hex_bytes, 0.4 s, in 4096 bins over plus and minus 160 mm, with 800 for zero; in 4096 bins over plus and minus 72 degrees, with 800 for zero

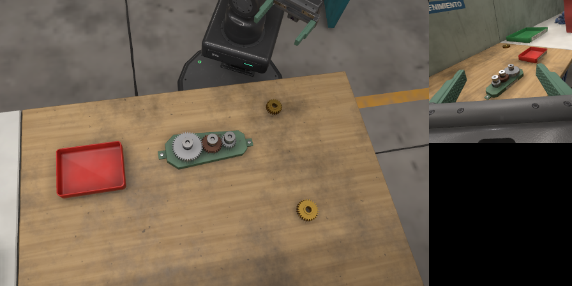R 207 692 597, -60 7 -80, -80 8 60, 110. Base. Camera 929, 6 92 38, 100 -7 0

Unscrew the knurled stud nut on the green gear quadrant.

7F980A8357BF7F186F095800800800
